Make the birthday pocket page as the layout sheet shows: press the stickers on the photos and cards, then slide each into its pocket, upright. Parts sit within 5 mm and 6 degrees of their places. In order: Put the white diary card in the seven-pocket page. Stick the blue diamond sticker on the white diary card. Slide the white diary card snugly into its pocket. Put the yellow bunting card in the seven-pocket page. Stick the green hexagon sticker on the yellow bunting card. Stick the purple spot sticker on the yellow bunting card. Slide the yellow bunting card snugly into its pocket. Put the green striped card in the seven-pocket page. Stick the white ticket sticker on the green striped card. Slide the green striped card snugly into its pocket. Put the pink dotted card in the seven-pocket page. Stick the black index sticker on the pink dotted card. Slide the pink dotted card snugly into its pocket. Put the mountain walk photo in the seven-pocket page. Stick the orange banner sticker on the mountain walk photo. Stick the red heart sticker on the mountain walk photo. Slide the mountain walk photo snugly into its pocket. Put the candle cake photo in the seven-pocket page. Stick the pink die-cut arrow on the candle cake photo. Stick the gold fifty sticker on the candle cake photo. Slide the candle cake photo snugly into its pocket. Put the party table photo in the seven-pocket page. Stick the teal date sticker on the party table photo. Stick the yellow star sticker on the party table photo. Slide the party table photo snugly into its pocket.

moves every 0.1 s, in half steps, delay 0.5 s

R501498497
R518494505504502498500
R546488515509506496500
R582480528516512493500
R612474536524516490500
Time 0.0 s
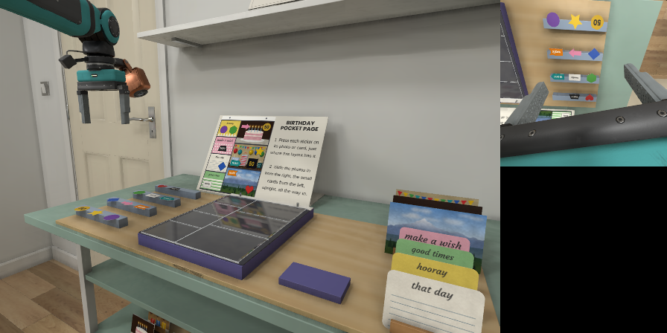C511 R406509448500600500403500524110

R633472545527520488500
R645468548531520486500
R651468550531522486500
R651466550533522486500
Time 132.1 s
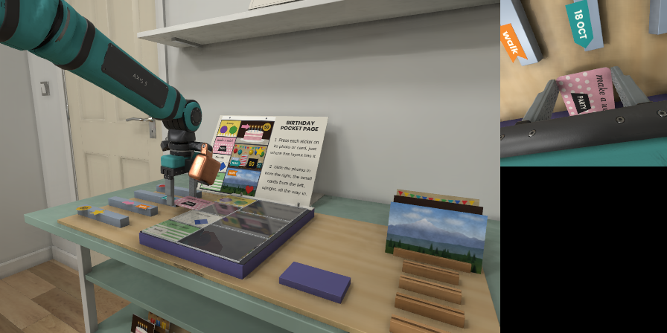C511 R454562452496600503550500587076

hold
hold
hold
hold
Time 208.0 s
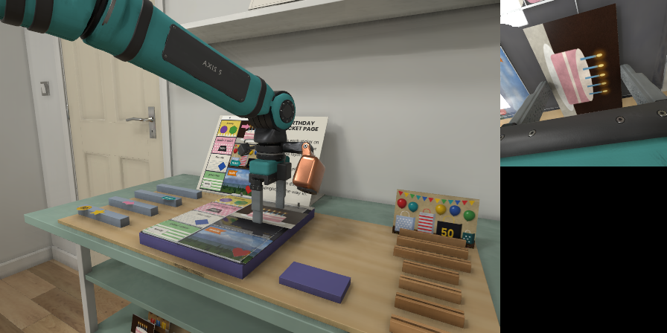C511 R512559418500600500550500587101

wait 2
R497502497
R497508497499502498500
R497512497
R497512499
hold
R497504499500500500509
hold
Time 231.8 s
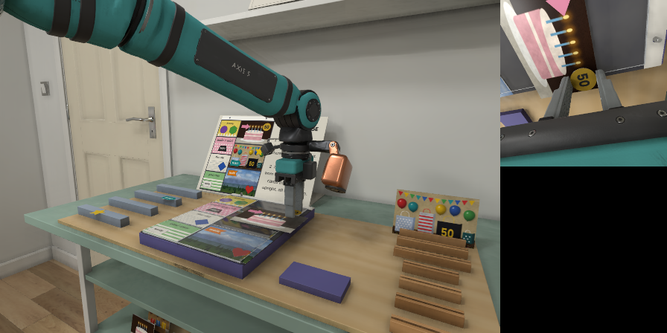C511 R526559419500600499550500587035

R499512494
R498508496
R499502498500502500503
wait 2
R497494499
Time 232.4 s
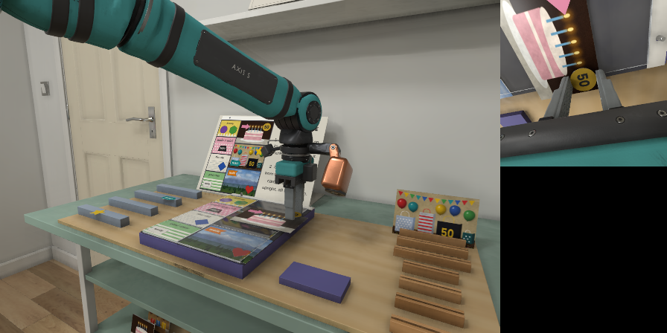C511 R526560418500600500551500586035

R497492499
R497490499
R497490499502500499462
R493494503
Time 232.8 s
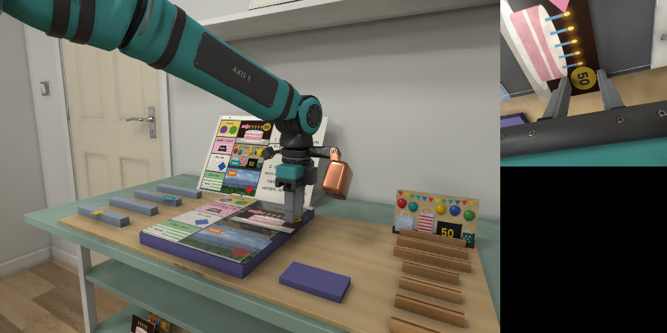C511 R526562418500600500551500586038

R487496506
R487500506
R491502504
R496506500
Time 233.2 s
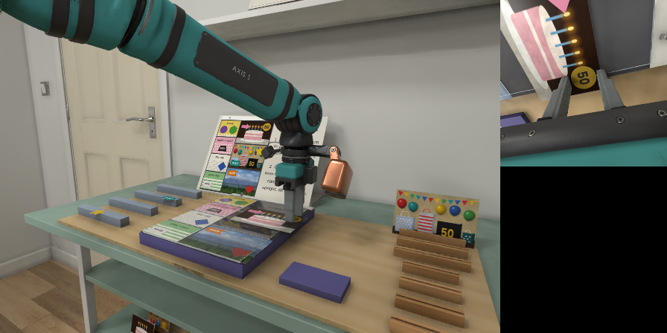C511 R526561418500600500551500586037

R497508499
hold
hold
hold
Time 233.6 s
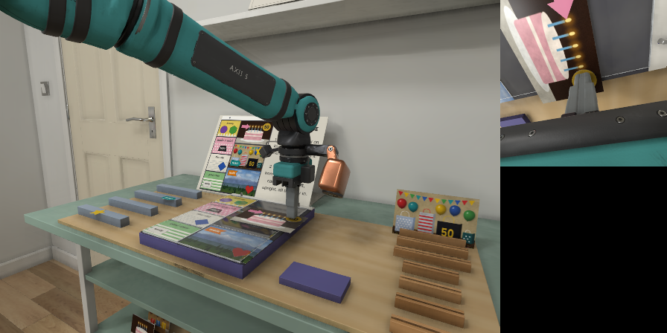C511 R525561418500600501551499586000

R501488482
R503476466498498501500
R506474449
R507480447500498500540
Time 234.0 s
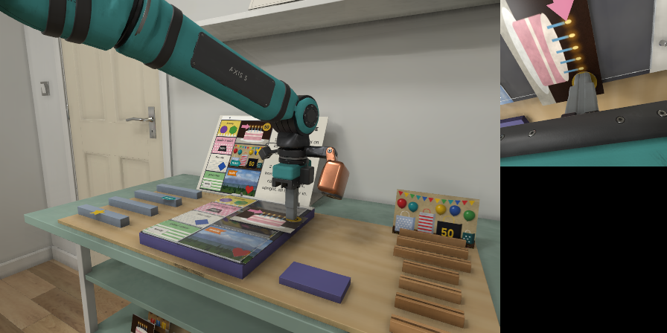C511 R525562418500600501551499586000

R506492458500498500540
R502496475500500500540
R499498487499500498540
R498498496499500498540
R497498499499500498540
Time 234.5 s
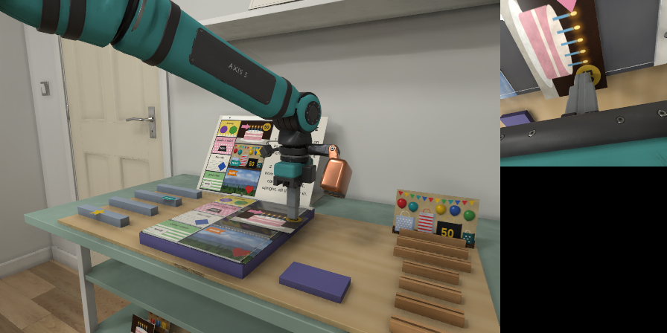C511 R526560415500600501551500586000

R497496499500500500526
hold
hold
hold
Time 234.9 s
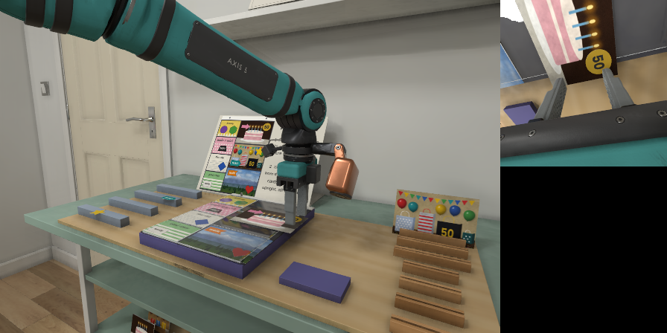C511 R527559410500600501551500586064

hold
R499506498
R499512498
R499518498
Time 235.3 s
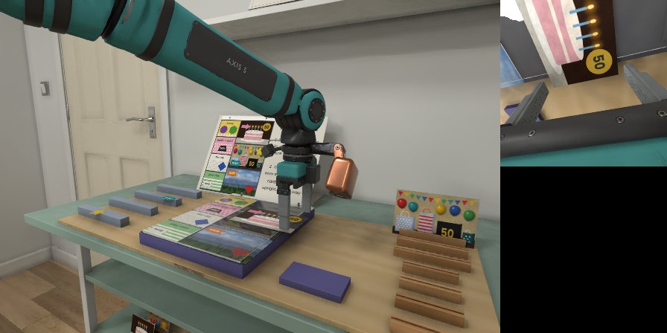C511 R526559410500600500551500586110

R499516498
R499512498
hold
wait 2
R497496499499500498497
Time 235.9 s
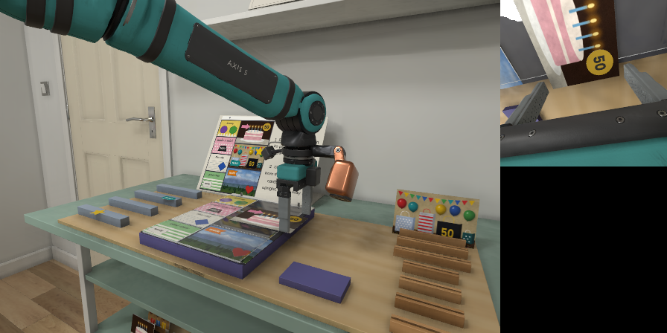C511 R527561410500600500551500586110

hold
hold
hold
hold
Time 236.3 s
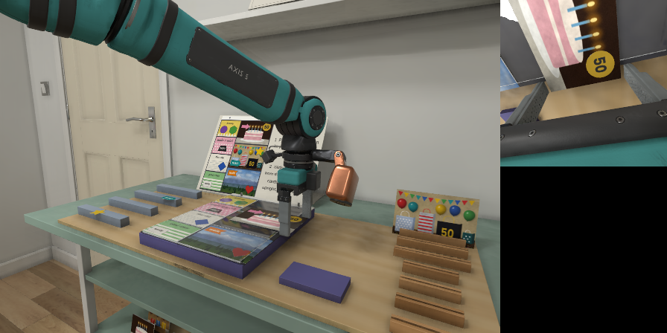C511 R527562410500600501551500586110

R499498498500500500497
hold
R499498498500500500497
hold
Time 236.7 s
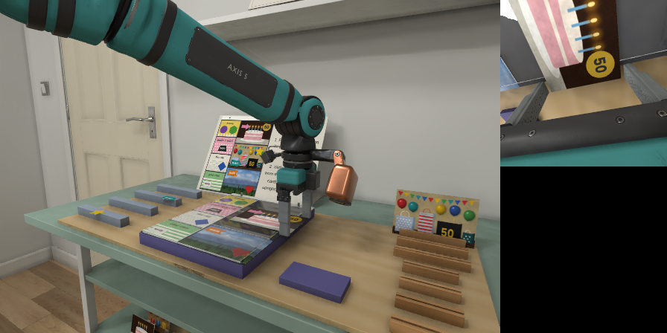C511 R527562410500600500551500586110

R497496499500500500497
hold
hold
hold
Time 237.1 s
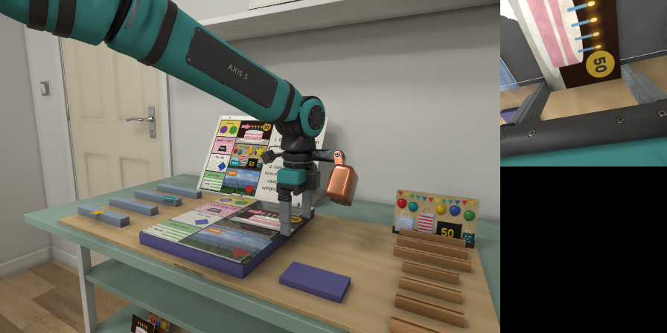C511 R527562410500600500551500586101

hold
R505490498
R521476498
R550472495
R585476494499498498500
R613486490498498496500
R630494487
R634494487498500495500
R630496487498500495500
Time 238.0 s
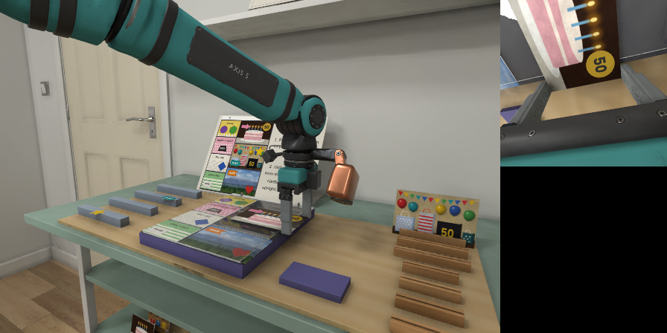C511 R528561409500600500551500586101

R610500491
R576506495498500496500
R544508501
R520506500
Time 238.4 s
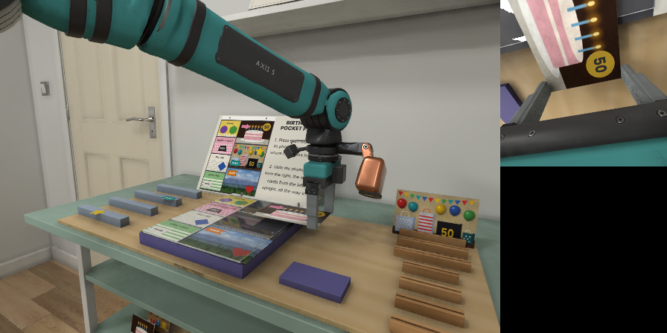C511 R542559409501600499550500587101

hold
hold
hold
hold
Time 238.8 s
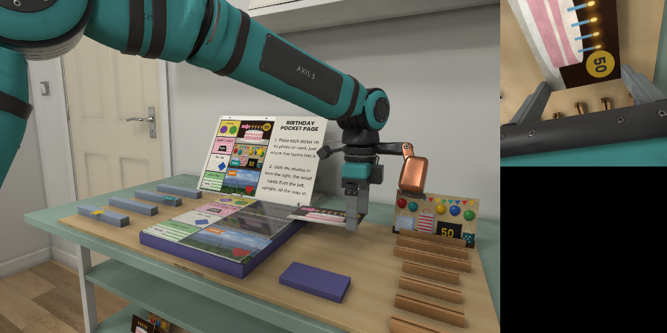C511 R560559407503600498550500587101

R500502500
R500506500499500498500
R498508501
hold
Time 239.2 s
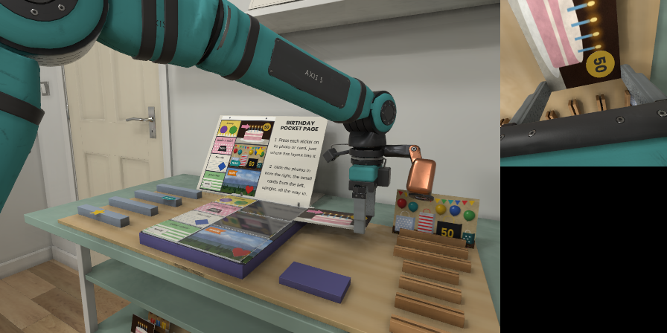C511 R563560408504600498550500587101

R494502501
R491500504
R485500506
R479498511
R464498518501500502500
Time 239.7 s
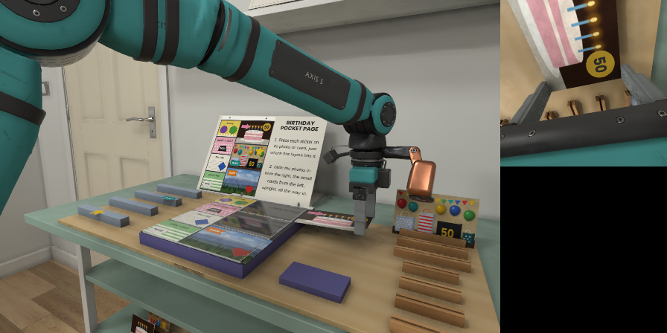C511 R563561408504600498550500587101

R450500526502500504500
R438500533
R434500538503500503500
R430500539503500503500
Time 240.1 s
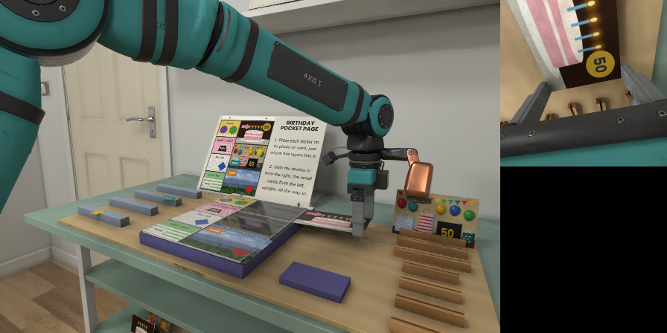C511 R563562408504600498550500587101

R428500540503500503500
R428500540
R429500537502500504500
R435498535
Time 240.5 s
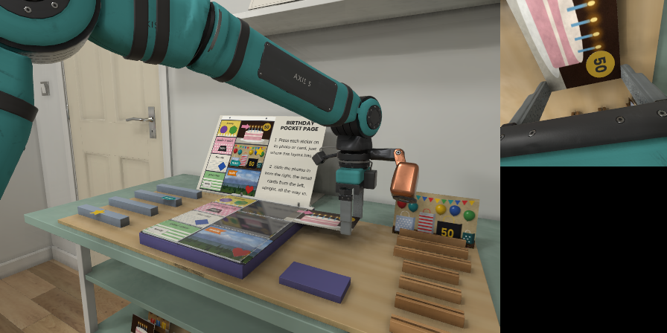C511 R556563412503600498550500587101

R443498529
R459498522
hold
hold
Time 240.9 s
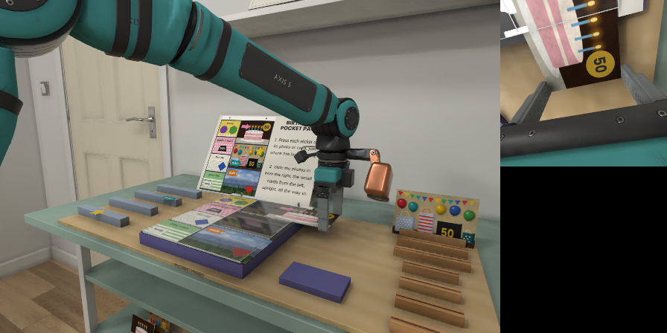C511 R546563418502600499550500587101

hold
hold
R497496497501500502509
R500496496
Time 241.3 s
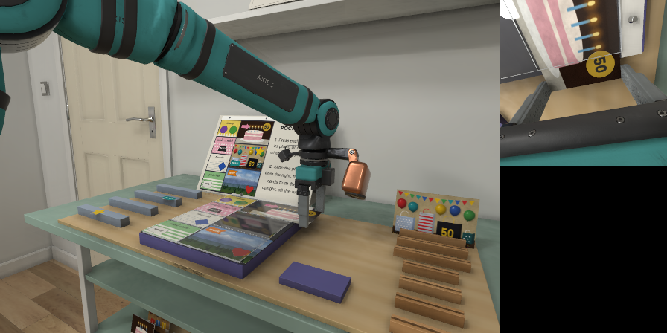C511 R537563423501600500550500587101

R509496490
R520498485
R527498482
R527498482
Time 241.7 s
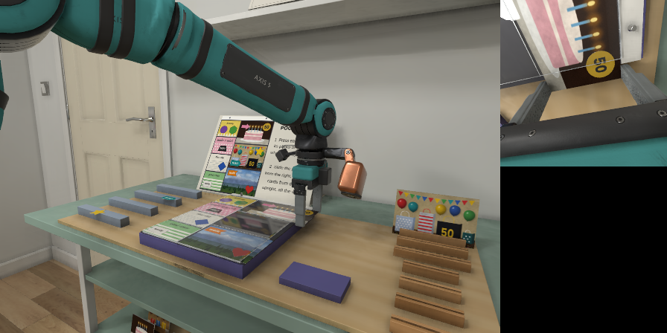C511 R536563424501600500550500587101

hold
R509496492500500500472
R501498497
R494498501
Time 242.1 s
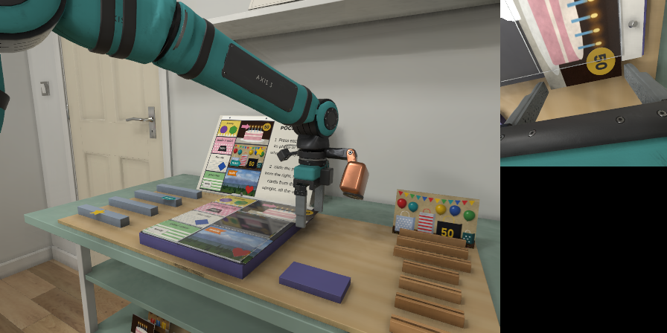C511 R537563423500600500550500587110

R487498506
R478496510
R471496515
R468496516
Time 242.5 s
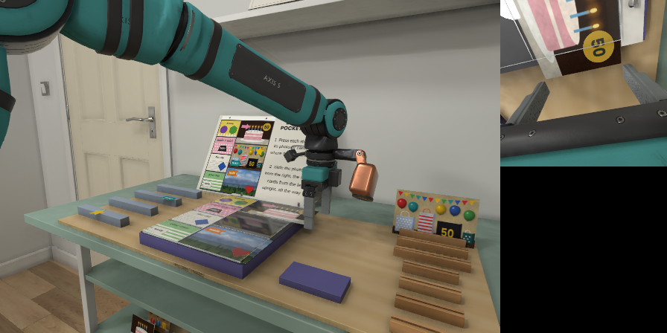C511 R541563421499600500550500587096

R473496514
R478496510
hold
hold
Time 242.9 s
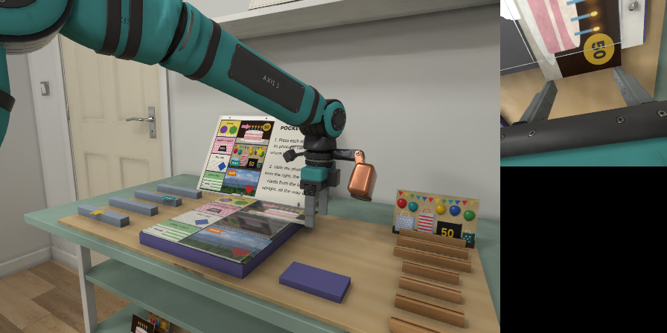C511 R540563421499600500550500587082

hold
R501496497
R505490496500500500460
R508468494498500496460
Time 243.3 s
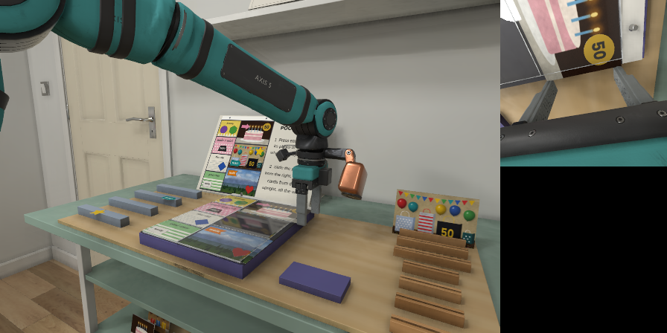C511 R536563424500600500550500587082

R511444495494500492460
R519432498488498481473
R529436501477496473500
R536446502471494464500
R542452501467494460500
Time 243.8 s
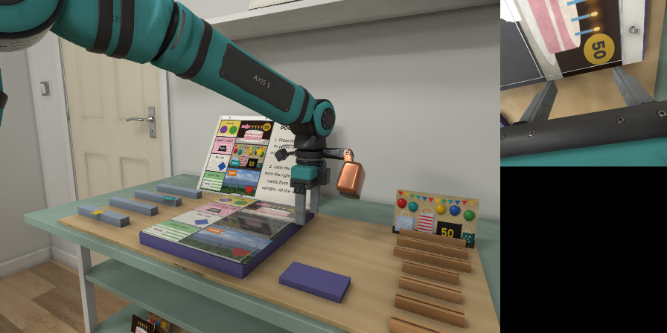C511 R535563424500600500550500587072

R545456502466494458500
R547460503466494458500
R548468505466494458500
R552474508466494456500
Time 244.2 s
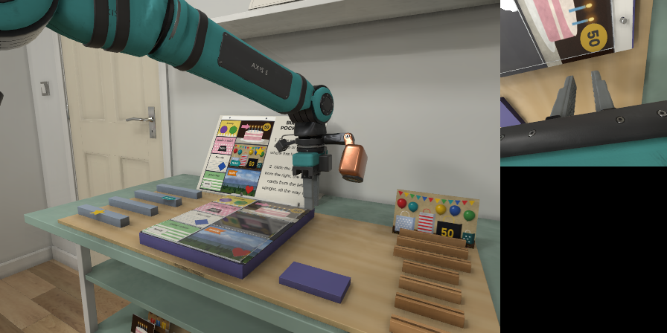C511 R538555423507600495550501587024

R554480509466494456500
R557484510466494456500
R557488510465494459500
R557488510465494459500
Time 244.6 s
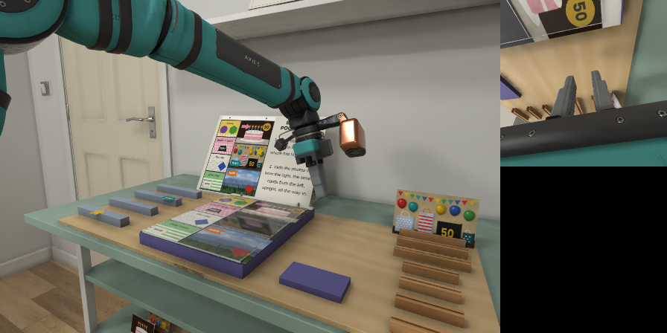C511 R545549424527594479548506588024

R555486511465494459500
R557486510466494456500
R558486512466494456500
R559490511466494458500
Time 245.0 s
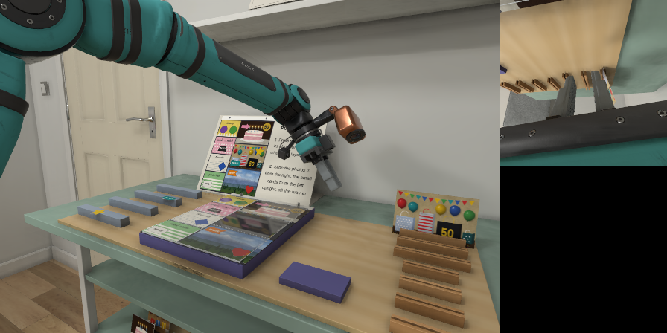C511 R553545425548580464547511588024

R571504497471494463500
R581520480475494467500
R578530468481496478500
R563532468
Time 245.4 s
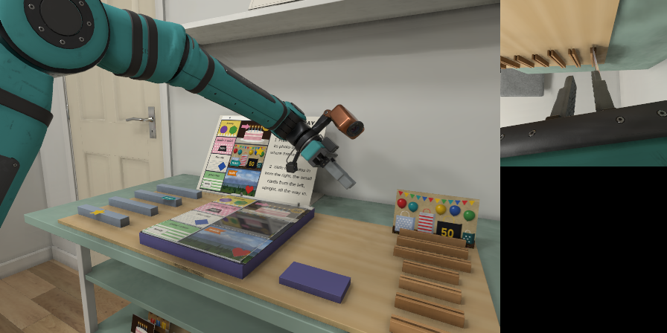C511 R562544427564560453547517586024

R538522477
hold
hold
hold
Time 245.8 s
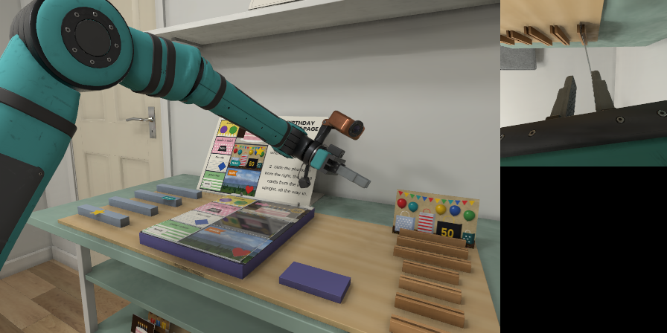C511 R573544428576537447549521585024

hold
R514502487
R527506477
R537510471
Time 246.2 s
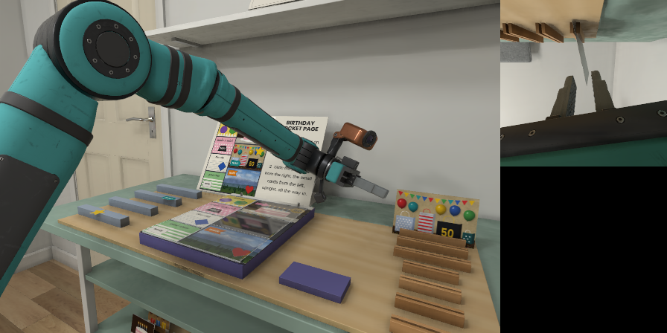C511 R581549424578531446549523584024

R537510471
R524506481
hold
R504498494
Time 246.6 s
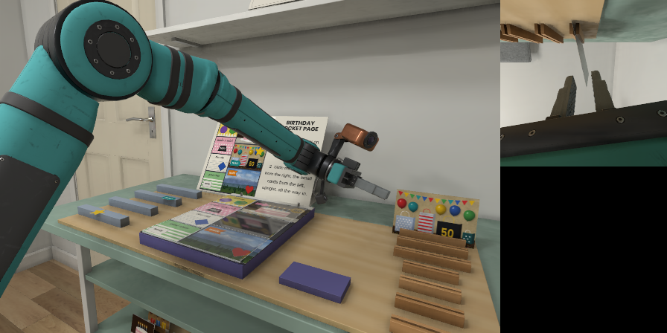C511 R582549423579530446549523584024

hold
R499496498502500499476
hold
R497496499
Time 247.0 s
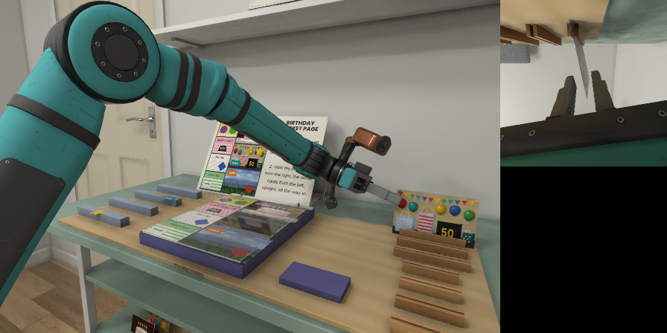C511 R588551419578531446549523584024

hold
R499482503
R503456507
R493432518495498504500
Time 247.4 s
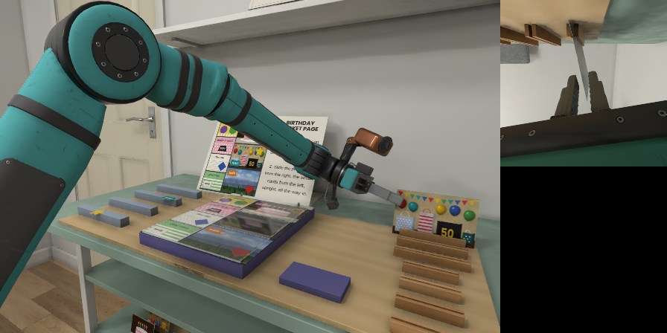C511 R588551419579531446549522584005

R471422532489494514500
R446426546480490524500
R427440552474486531500
R416454552471484534500
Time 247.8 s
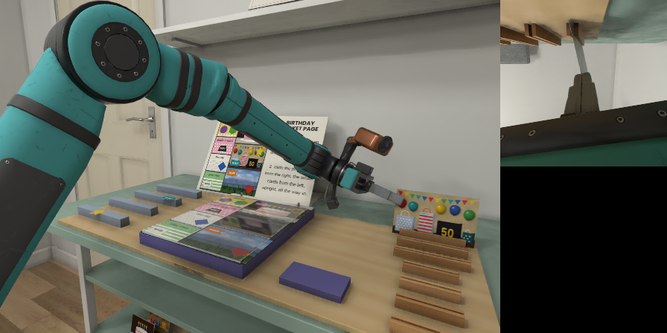C511 R588551419578531446549522584000

R408466544470484535500
R403474533468484538500
R400482520468486538500
R394490507468486538500
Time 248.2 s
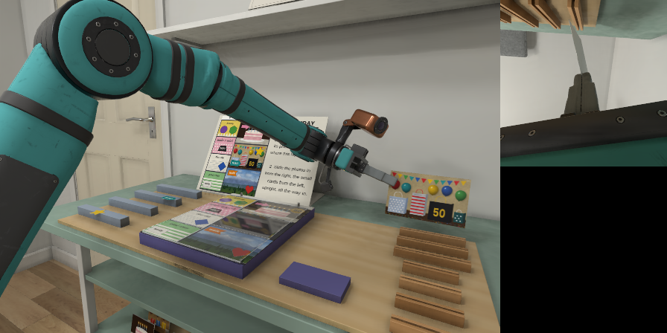C511 R584540424578533446545531584000

R391494495470486537500
R387496486470484537500
R387500482469486540500
R386500480469486540500
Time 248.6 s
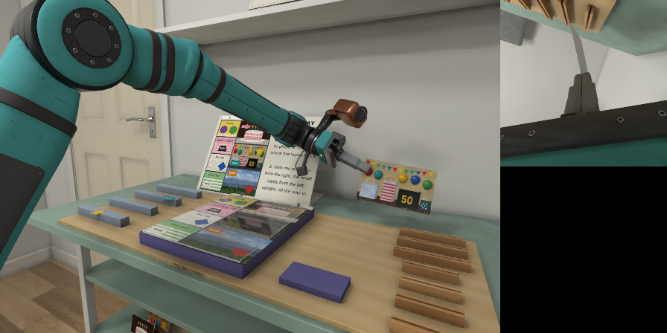C511 R570535431575539447530552580000

R386502480469486540500
R386504478469486540500
R386502478470486537500
R386502478468486538500
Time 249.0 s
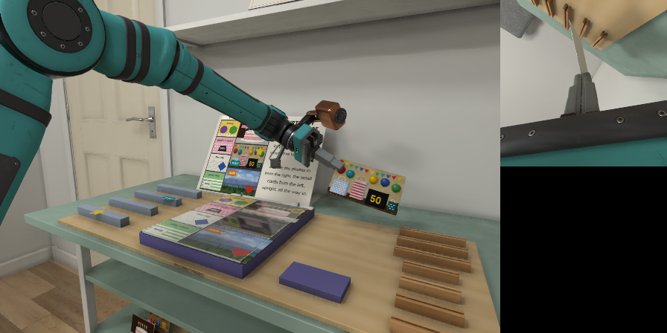C511 R554534431572544446512569572000

R386502478469486540500
R386500478469486540500
R386502478469486540500
R387504482470486537500
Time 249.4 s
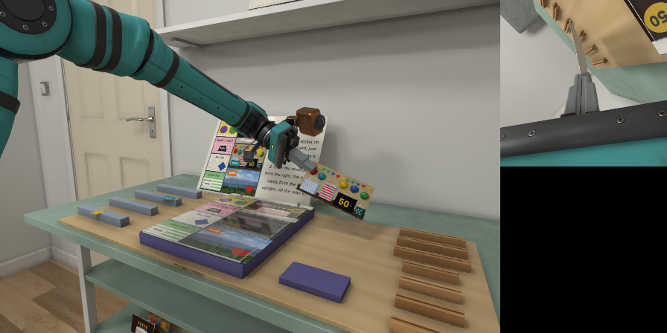C511 R537535427566549443491580559000

R388516488473488534500
R400524496479490527500
R421532504
R449528507493498509500
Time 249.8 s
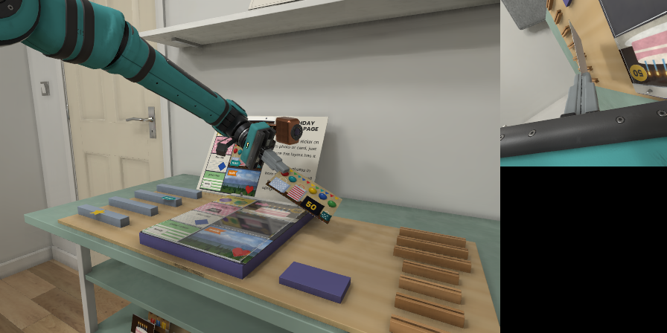C511 R520536424561552440470585543000

R473520508
hold
hold
R497498499
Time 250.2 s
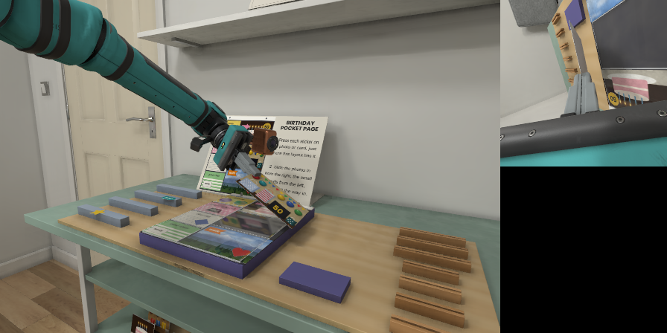C511 R503539422556553437453584528000

hold
hold
R497504499
R496510500498500501500
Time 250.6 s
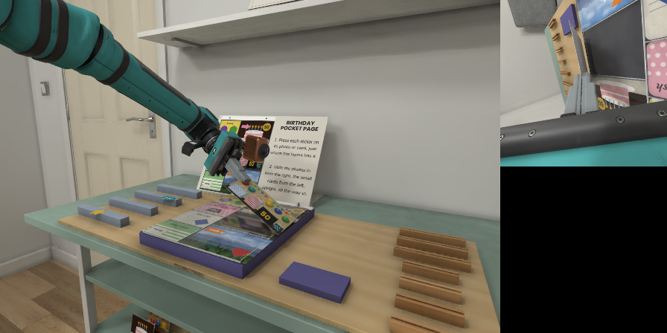C511 R499542424555553436451583526000

R490522502
R483530505
R479538507
R479544507
R483546505
R487546506502502505509
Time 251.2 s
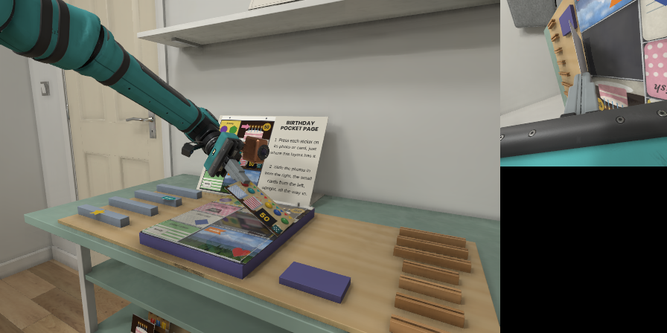C511 R498543424555553436451583526000

R491538504502502505509
R495530502502500505509
R497518499503500503509
R497510499503500503515
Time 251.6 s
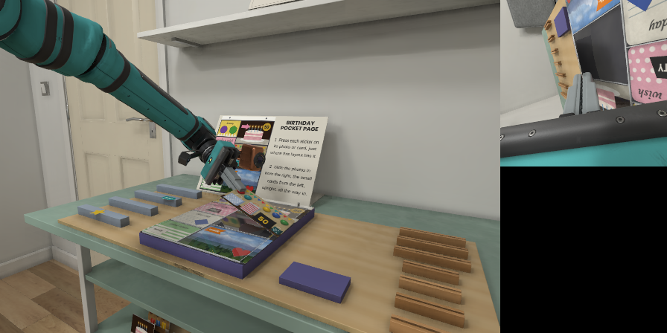C511 R496549425556552435452584525002

R499504498503500503512
R499500498502500504500
R501500497503500507500
R501502497507500510500
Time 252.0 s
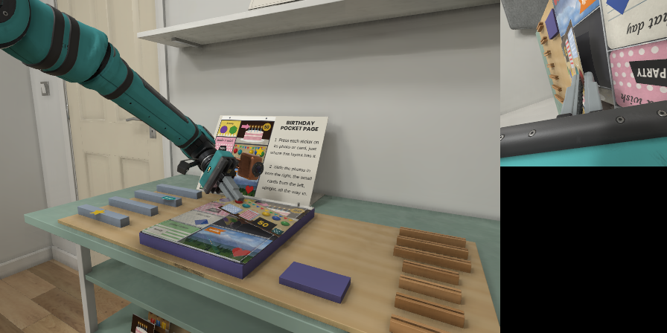C511 R495555426554554435450582526006

R503504497507500512500
R503506497508500514500
hold
hold
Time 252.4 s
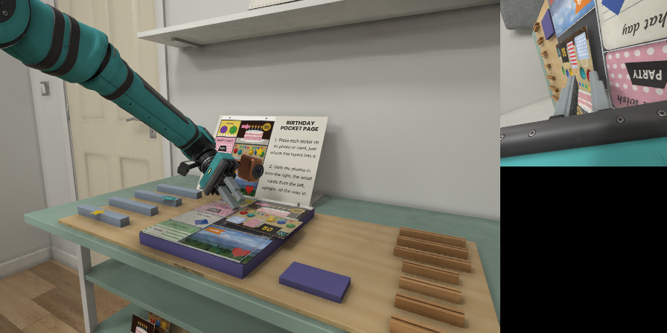C511 R495556426553555436448581527018

hold
hold
R481484512504502500500
R465472524509506500500
